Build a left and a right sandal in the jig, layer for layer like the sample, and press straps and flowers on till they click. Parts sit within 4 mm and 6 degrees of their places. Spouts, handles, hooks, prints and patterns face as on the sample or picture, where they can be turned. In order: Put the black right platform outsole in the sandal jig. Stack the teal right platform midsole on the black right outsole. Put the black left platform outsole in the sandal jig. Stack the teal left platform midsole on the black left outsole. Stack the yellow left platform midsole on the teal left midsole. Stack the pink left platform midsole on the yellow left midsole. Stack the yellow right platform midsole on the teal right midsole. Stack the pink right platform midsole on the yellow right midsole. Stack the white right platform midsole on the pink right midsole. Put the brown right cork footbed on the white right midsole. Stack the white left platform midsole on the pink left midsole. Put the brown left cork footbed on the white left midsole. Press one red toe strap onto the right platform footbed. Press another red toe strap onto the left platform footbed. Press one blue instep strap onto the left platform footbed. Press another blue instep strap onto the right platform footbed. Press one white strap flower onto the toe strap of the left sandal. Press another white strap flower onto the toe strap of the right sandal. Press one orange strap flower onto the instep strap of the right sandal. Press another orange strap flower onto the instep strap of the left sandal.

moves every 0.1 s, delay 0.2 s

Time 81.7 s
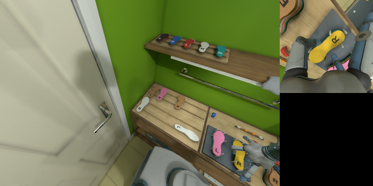C550 R653668267507600503419504559050t500465657i624500638m500534657r377500639e606556231

R476484532499499501500t500497501i501500499r498500498
R468494541
R465501545
R464503545500499501500m500501500
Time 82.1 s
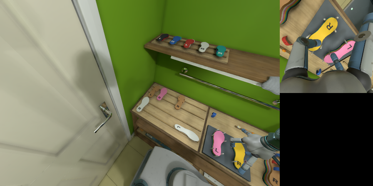C550 R643660279506600502419504558051t500465657i624500639m500534657r376500638e601554233

R464504545
R464503545500499501500
R464503545500498501500
R465503545e498506531
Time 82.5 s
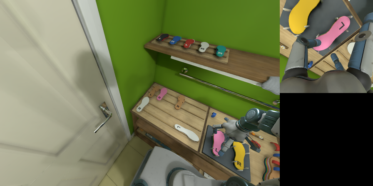C550 R628662298505600502418503557052t500465657i624500638m500535657r376500638e599554245

R465504545500499501500
R465505544500499501500
R464505545
R464505545500499501500
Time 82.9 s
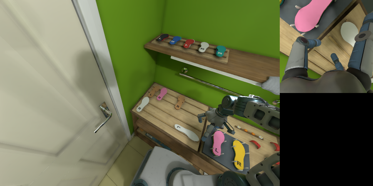C550 R612663318504600501417503556052t500465657i624500638m500535657r376500638e597557260

R465505544
R465505545501499501500
R464505545501498501500
R465505545
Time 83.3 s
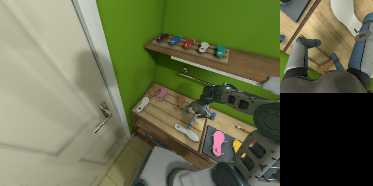C550 R597666337503600501417502555052t500465657i624500638m500535657r376500638e592560276

R465505545500499501500
R465505544500499501500
R465506544
R464506545501499500500
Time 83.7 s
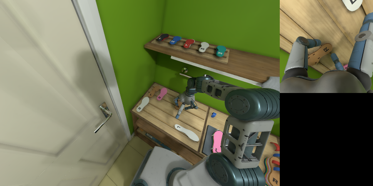C550 R581668356502600500416502554052t500465657i624500638m500535657r376500638e585566294

R464505545500499501500e480523535
R465505544500499501500
R466505544
R465505543501499501500
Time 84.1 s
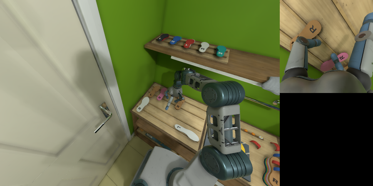C550 R566670375501600499415501553052t500465657i624500638m500535657r376500638e575576310

R471504535
R481503525501499500500
R490501514
hold
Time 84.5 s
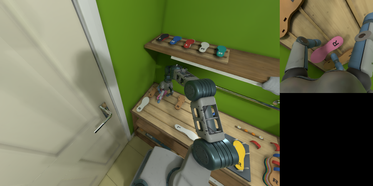C550 R554672390500600499414501551052t500465657i624500638m500535657r376500638e566585323

hold
hold
hold
R500508501
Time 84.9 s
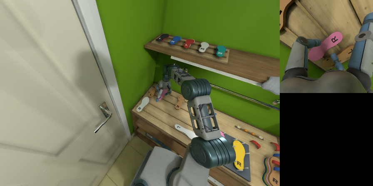C550 R553672391501600500414501551052t500465657i624500638m500535657r376500638e565586324

R501516501500500501500
R501520501
R502518500
R501513500
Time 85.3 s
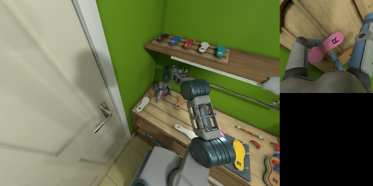C550 R553677392500600500414500551052t500465657i624500638m500535657r376500638e565588325

R500508500
R500504499
hold
hold
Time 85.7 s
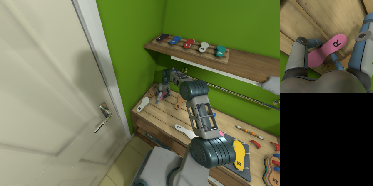C550 R553681392500600500414500551052t500465657i624500638m500535657r376500638e565590326

Rt500505500m500494500
Rt500502500m500497500
Rt500506498i498500502m500490497r502500502
Rt500511496i495500505m500483493r506500505
R500501500t500512496i493500506m500481493r507500506
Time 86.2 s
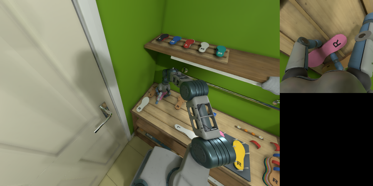C550 R553681392500600500414500551046t500468657i624500639m500532657r376500638e565590326

Ri493500506r507500506
Ri493500506r507500505
Rt500509497i493500505r507500505
Ri494500504r507500505
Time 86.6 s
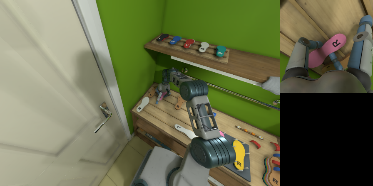C550 R553682392500600500414500551035t500472656i616500645m500526655r384500645e565590326

R501498500t500509497i495500503m500487495r507500505
R502488498i494500504r507500505
R505478493i493500504m500487495r507500505
R515476481501500500500
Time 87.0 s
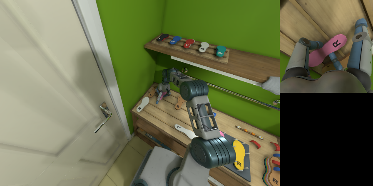C550 R553680391500600500414500551033t500474655i609500650m500525655r391500650e566589325

R525481467501500499500t500508497i496500502m500487494r502500501
R532487459i496500502r498500498
R534491457i496500502r497500498e526477462
R534493456500500499500i496500502m500487495r501500500
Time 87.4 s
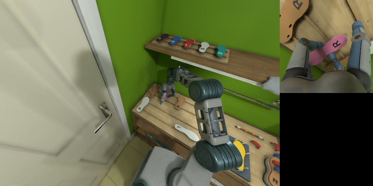C550 R563671379501600502414500551031t500474655i603500653m500524655r395500652e573577313

R535494455i496500502r504500502
R534494456500500499500
R535494456t500508497r505500502
R535494456500501500500r505500502
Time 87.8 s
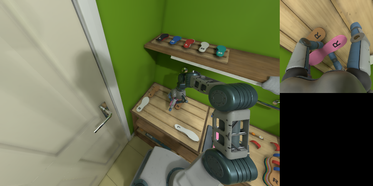C550 R578669361502600503414500551030t500474655i599500656m500523655r396500653e583568296

R534494456501501500500
R534494456501500499500t500508497r504500502
R535494456
R535494456500500499500
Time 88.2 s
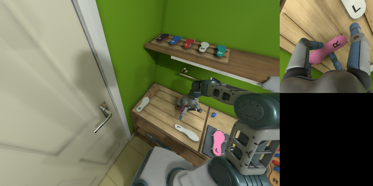C550 R593666342503600505415500552029t500475655i598500656m500523655r401500655e591561279

R535495456
R534494456
R534494456500501499500
R535494456501501499500
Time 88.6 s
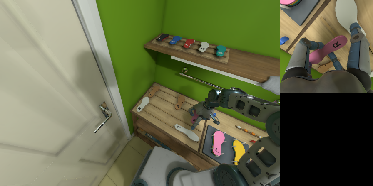C550 R608664323503600506414500552029t500475655i598500656m500523655r403500656e596556262

R535495456
R535496456500500499500
R534496456500500499500
R534496456501500499500
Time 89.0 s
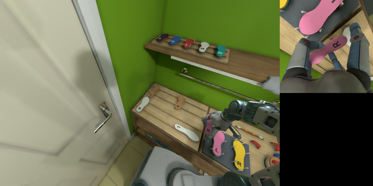C550 R623661304505600507415500552029t500475655i598500656m500523655r403500656e599554245

R535497456
R535499456500501499500
R534500456500501499500e504501476
R534503456501500499500
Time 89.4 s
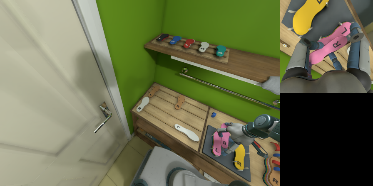C550 R638660285506599508415500553029t500475655i598500656m500523655r403500656e599553233

R532506458
R526511468m500487494
R517513479500501499500
R509509489
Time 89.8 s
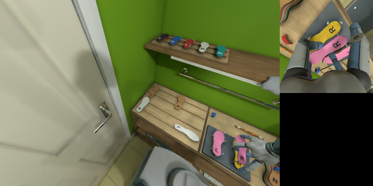C550 R651663268506599510415500552029t500475655i598500656m500523655r403500656e603554226

R503503496
hold
hold
hold
R500507501501499500500
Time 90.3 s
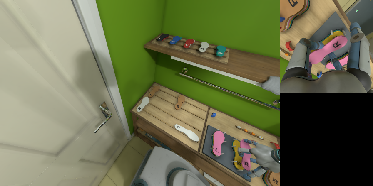C550 R654665265507599510415501553029t500475655i598500656m500523655r403500656e604555226

R500513500
R500514499
R500511500
R500510500
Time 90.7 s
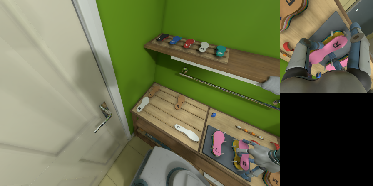C550 R654670265507599511415500552029t500475655i598500656m500523655r403500656e607556227

R500510500
R500509500
R500506500t500506498m500490496
R500503500t500502500m500497499
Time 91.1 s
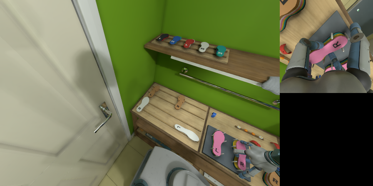C550 R654674265507599511415500552029t500475655i598500656m500523655r403500656e609557229

Rt500499500m500502501
Rt500497500m500504501
Rt500496499m500506500
Rt500491500i513500493m500513501r487500493
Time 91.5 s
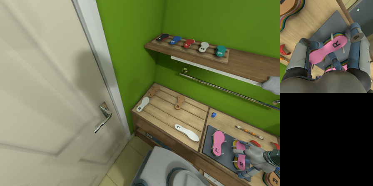C550 R654674265507599511415500552032t500472656i598500656m500523655r403500656e610557229

Rt500489501i519500488m500516502r482500490
Rt500494502i519500487m500515503r480500487
Ri515500489m500505501r486500490
Ri510500492m500500501r490500492
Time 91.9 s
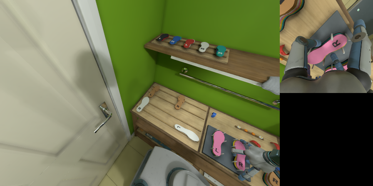C550 R654675265507599511415500552056t500462657i613500647m500538657r388500648e610557229

Rr493500494
Ri503500497
hold
R500498500
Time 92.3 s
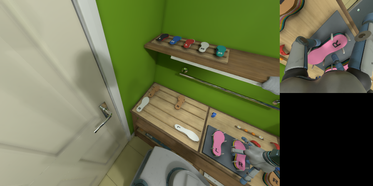C550 R654675265507599511415500552056t500463657i623500639m500538658r377500639e610557229

R500487500t500504499m500494498
R499474501t500501500m500499500r499500499
R493466505t500505499i499500501m500492498r501500500
R484467510t500499500i500500499m500501500r499500499
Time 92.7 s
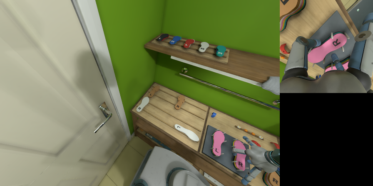C550 R654669265507599511415500552051t500465657i624500639m500535657r377500639e606556227

R471477519m500501501
R460489527499500501500t500498501i501500499r499500499
R455498530
R454502530499499501500
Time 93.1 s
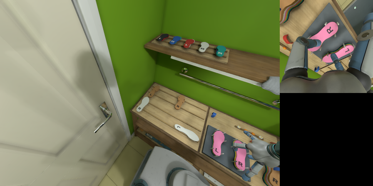C550 R642659273507599510415500552052t500465657i623500638m500535657r376500638e597553224

R454503530499499501500
R454503531499500501500
R454504531499500501500
R454504530
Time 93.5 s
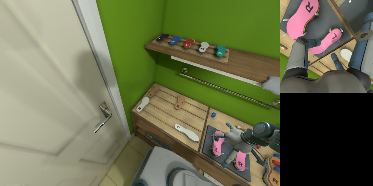C550 R622660286506599509415501552052t500464658i624500638m500536658r376500638e593552228

R454504531499499502500
R453504531
R454505531499500501500e498503529
R454505530499500501500e495504532
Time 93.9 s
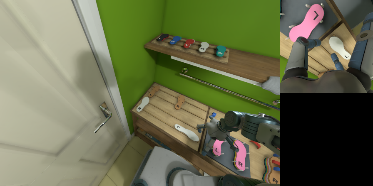C550 R602662299505600507414501552052t500464658i624500638m500536658r376500638e593552238

R454504530
R453504531499499501500
R453505530
R454505530499500502500
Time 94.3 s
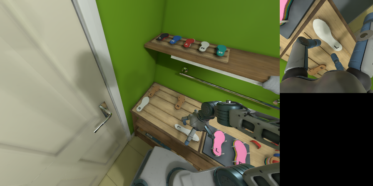C550 R582663311505600505414501552052t500464658i624500638m500536658r376500638e590553253

R454505531
R455505531
R454505530500499501500
R454505530499499501500
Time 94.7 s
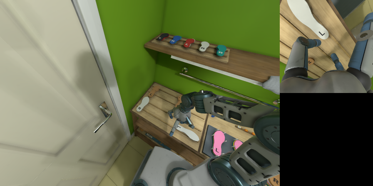C550 R562665324503600504415501552052t500464658i624500638m500536658r376500638e581555270

R454505530
R454505530500500501500
R454504530500500501500e476521528
R454504530500500501500e475523526
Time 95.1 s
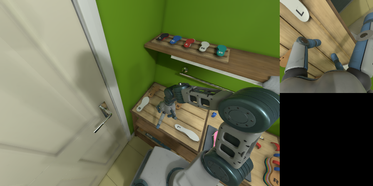C550 R542667337502600502414501551052t500464658i624500638m500536658r376500638e569560285

R455505529500500501500
R453506531499500501500
R454505531
R457504529500500501500
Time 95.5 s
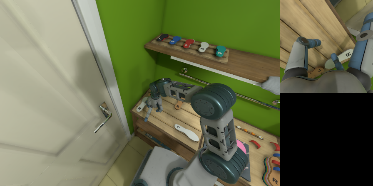C550 R522670350502600500414501552052t500464658i624500638m500536658r376500638e557570298

R464504523
R474503516500499501500
R487501509
R496500504501500501500
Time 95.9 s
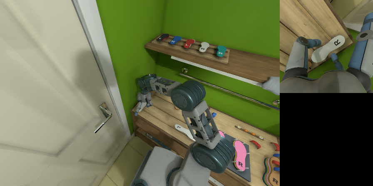C550 R507672360501600499414501551052t500464658i624500638m500536658r376500638e545577308

hold
hold
hold
R500508500
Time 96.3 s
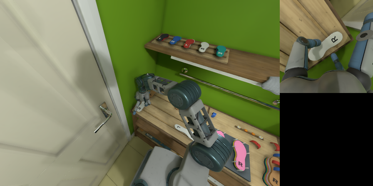C550 R505672361500600500414500551052t500464658i624500638m500536658r376500638e544577309

R501515501
R501519501
R500518500
R500514500
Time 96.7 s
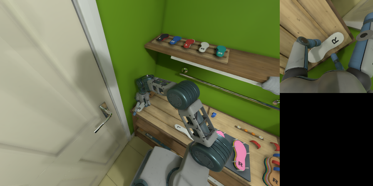C550 R506677361500600500414500551052t500465658i624500638m500536658r376500638e544579310

R500508500
hold
hold
hold
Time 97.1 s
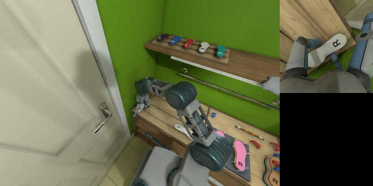C550 R505681362500600500414500551052t500465658i624500638m500536658r376500638e543581311

Rt500511500m500488500
Rt500505498i499500501m500493498r501500501
Rt500510497i494500505m500485495r504500504
Rt500513494i493500506m500480491r507500506
Rt500513496i493500506m500482493
R500500500i493500505r507500505
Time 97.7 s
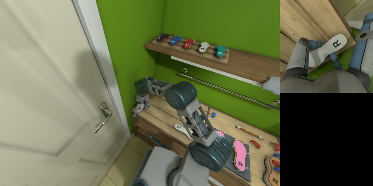C550 R505681361500600500414500551038t500471656i622500640m500528656r378500640e543581311

Ri493500505r507500505
Ri493500505r507500505
Rt500509496i493500505r507500505
R500493500i493500505r507500505
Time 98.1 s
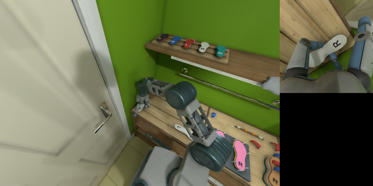C550 R505681361500600500414500551033t500474656i613500647m500527656r386500646e543581311

R501481499i493500504r507500505
R509478494i494500504r507500504
R525485484r506500504
R538493475501500500500i496500502e530483474
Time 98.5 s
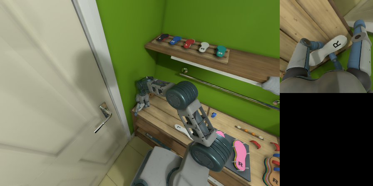C550 R506676361500600500414500551031t500475656i605500652m500525656r393500651e545578308

R545495470i499500500r504500502e534482470
R547495468500500499500i501500499r501500500e534482468
R548495468500500499500i499500500r499500499e532481469
R548495469t500508497i497500501r501500500
